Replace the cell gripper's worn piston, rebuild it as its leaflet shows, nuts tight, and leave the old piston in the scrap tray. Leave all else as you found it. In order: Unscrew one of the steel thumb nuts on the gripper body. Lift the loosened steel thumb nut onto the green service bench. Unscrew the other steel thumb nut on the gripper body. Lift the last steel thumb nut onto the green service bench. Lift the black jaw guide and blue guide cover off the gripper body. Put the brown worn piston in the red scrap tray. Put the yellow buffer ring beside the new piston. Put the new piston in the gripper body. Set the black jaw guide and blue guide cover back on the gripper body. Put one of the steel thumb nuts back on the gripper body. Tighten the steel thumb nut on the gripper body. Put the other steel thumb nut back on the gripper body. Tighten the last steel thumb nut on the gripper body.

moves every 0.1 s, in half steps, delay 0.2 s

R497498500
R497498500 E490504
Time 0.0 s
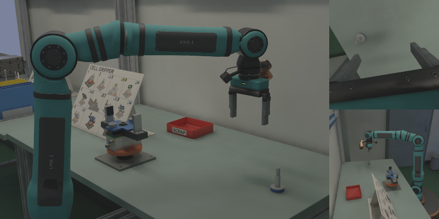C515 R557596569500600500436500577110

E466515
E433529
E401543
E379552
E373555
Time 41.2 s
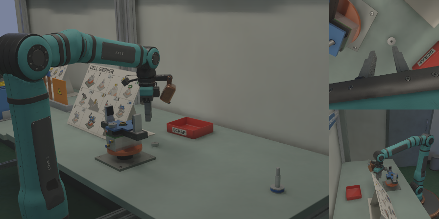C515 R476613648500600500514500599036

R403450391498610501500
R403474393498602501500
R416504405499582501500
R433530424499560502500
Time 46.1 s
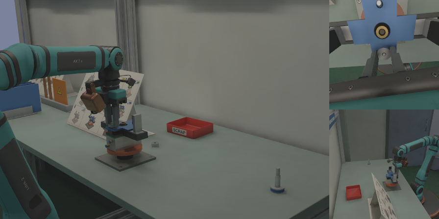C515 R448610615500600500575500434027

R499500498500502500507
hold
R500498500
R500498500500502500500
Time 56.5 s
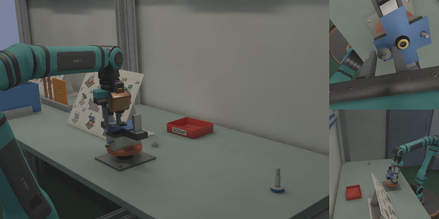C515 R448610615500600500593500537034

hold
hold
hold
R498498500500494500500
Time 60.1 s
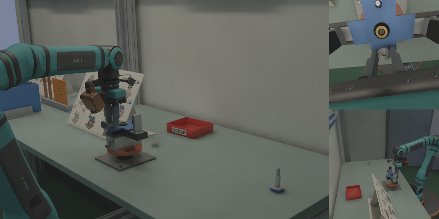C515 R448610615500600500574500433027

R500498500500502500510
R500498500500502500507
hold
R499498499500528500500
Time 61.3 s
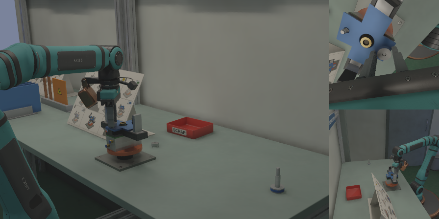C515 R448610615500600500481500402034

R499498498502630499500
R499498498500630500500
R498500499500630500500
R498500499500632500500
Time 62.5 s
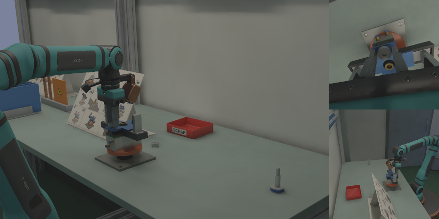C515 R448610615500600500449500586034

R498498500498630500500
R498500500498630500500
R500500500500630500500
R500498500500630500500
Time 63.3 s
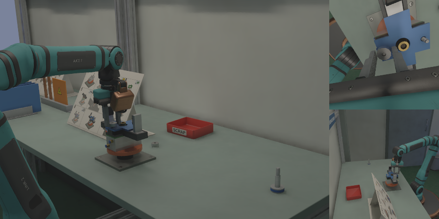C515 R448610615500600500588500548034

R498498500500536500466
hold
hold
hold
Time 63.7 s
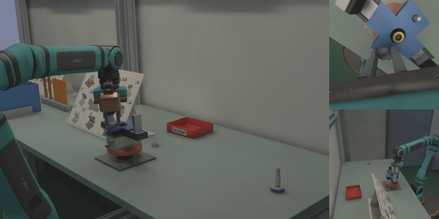C515 R448610615500600501600500506027

R498498500500482500500
R498498500500442500500
R498498500500402500500
R498498500500378500500
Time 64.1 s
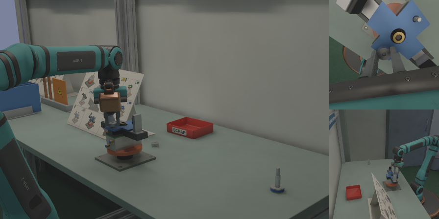C515 R448610615500600501600500508027

R498498499500370500500
R498498499500370500500
R499498499500370500500
R499498498500370500500
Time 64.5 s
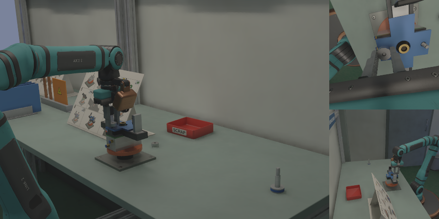C515 R448610615500600500566500575027

R499498498500368500500
R498498499500368500500
R498498498500368500500
R498498498500368500500
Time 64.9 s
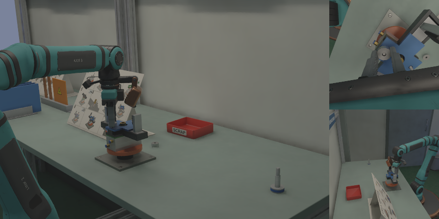C515 R448609615499600500492500600027

R498498499500368500500
R498498499500370500500
R499498499500370500500
R499498498500370500500
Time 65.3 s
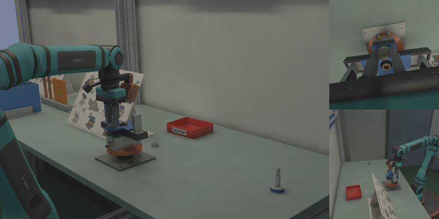C515 R448609615500600500422500563027

R499498498500368500500
R500498498500368500500
R500498498500368500500
R498498498500368500500
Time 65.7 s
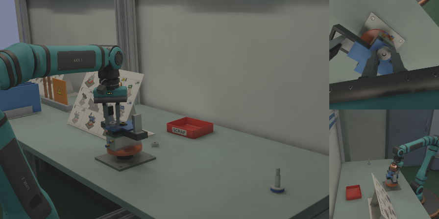C515 R448609615500600499401500488027

R499498497500368500500
R498498499500370500500
R499498499500370500500
R499498498500370500500
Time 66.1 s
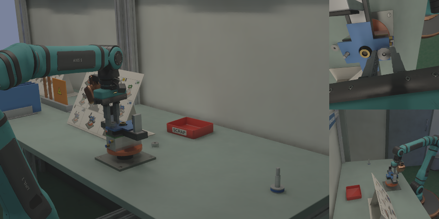C515 R448609615500600500440500420027

R499498498500368500500
R500498498500368500500
R500498498500368500500
R500498500500376500500
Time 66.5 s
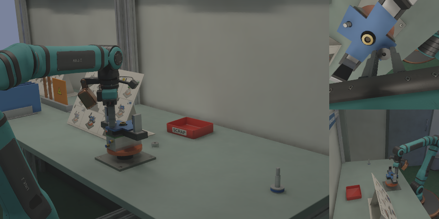C515 R448609615501600500516500401027

R498498499500414500500
R498498499500456500500
hold
hold
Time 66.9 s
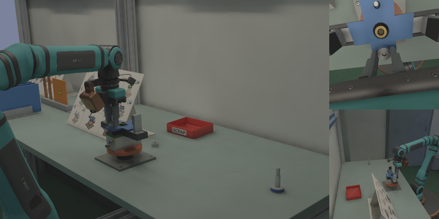C515 R448609615500600500573500432027

hold
R499498499500500500510
R499498499500500500507
R499498499500508500500
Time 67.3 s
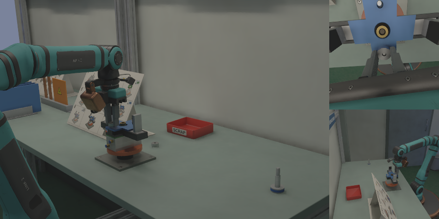C515 R448609615500600500575500434029

R500500500500546500500
R500500500500588500500
R500498500500618500500
R498498499500630500500
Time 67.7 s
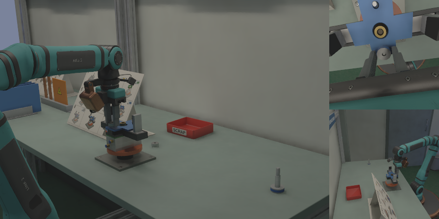C515 R448609615500600500564500423034

R498498499500632500500
R498498498500632500500
R498498498500632500500
R498498498502632500500
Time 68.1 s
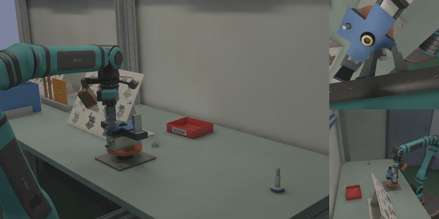C515 R448609615500600500491500400034

R499498498502632499500
R499498498502632499500
R499498499500632500500
R498498499500632500500
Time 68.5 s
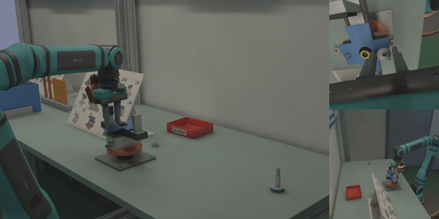C515 R448609615500600500422500438034

R498498499500632500500
R498498500500634500500
R498498500500634500500
R500498500500632498500
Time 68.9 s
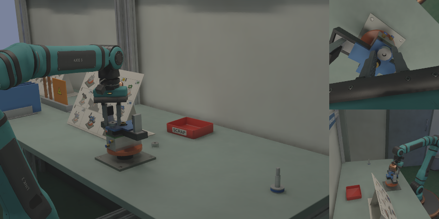C515 R448609615500600499401500514034

R499498498499632498500
R499498498502632499500
R498500499501632498500
R498500499500632500500
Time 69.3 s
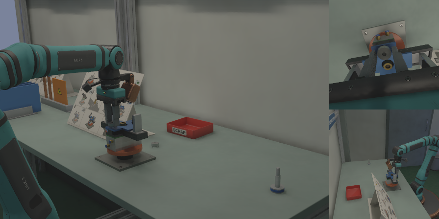C515 R448609615500600499434500575034

R498500499500632500500
R498498500500632500500
R498498500500628500500
R499498498500594500500
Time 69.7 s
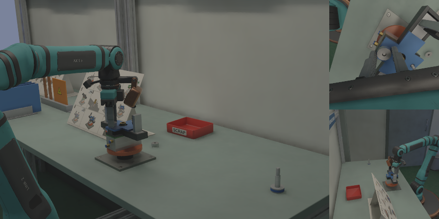C515 R448609615500600500520500598034

R499498498498552501466
R499498498
hold
hold
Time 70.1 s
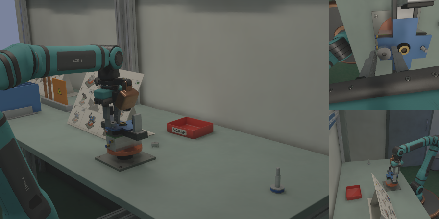C515 R448609615500600500566500575034

hold
hold
hold
hold
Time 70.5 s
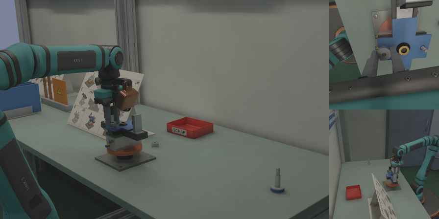C515 R448609615499600500566501575027

R499498499501496499500
R499498499501460499500
R499498498500416500500
R499498498500384500500
R499498498502372499500
R497496499502370499500
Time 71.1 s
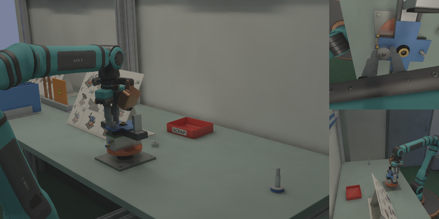C515 R448609615499600500549501587027

R498496498500368500500
R498496498500368500500
R499496498502368501500
R498496499502368501500
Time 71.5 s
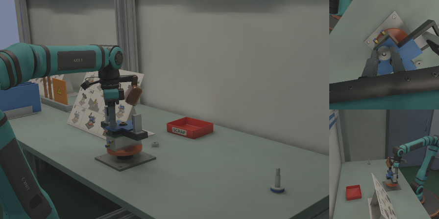C515 R448609615500600499472500596027

R498496499500368500500
R499496498500368500500
R499496498500368500500
R499496498500368500500
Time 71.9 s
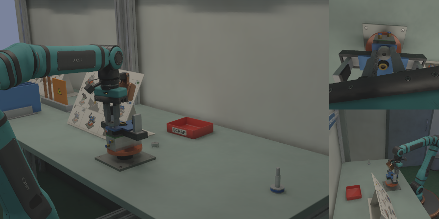C515 R448609615500600500411500546027

R500494498500368500500
R498494498500370500500
R499494497500370500500
R499494497500368500500
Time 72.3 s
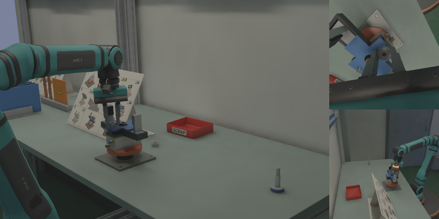C515 R448609615500600500405500467027

R499494499500368500500
R499494498500368500500
R499494498500378500500
R500496498498418500500
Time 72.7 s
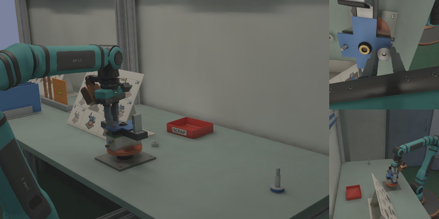C515 R448609615500600500458500409027

R500498500498460500500
hold
hold
hold
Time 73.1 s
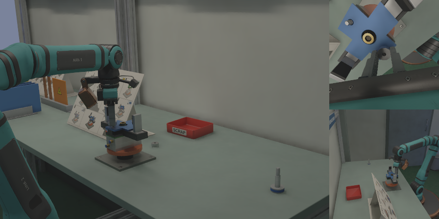C515 R448609615500600500512500401027

R498482498
R498468500
R494458503
R485462510500502500500
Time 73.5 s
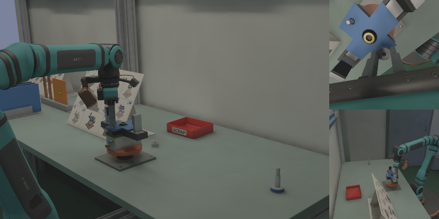C515 R448607615500600500513500401027

R462482527500512500500
R439508547500526500500
R419540563500542500500
R409562572502554500500
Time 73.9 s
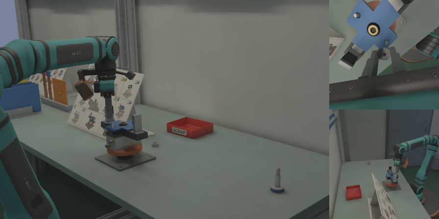C515 R444602618500600500509500400027

R406580574502560502500
R408590573502562502500
R418596562502562502500
R430598553502558501500
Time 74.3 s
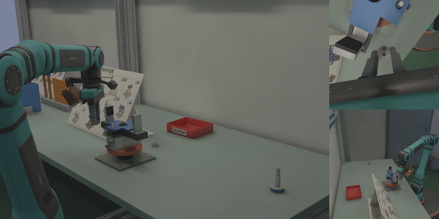C515 R429613631501600499477500403027

R447596540503548501500
R461588529501538502500
R477576516501524502500
R487564506501514502500
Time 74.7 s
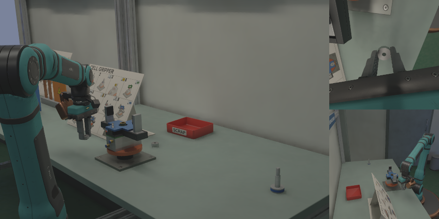C515 R417631640501600499447500415027

R496546501
R499532498
R499516498
R499508498
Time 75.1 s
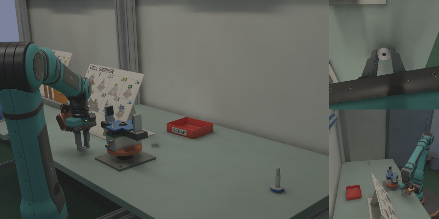C515 R415642642500600499440500420027

hold
hold
hold
R500498497500500500517
hold
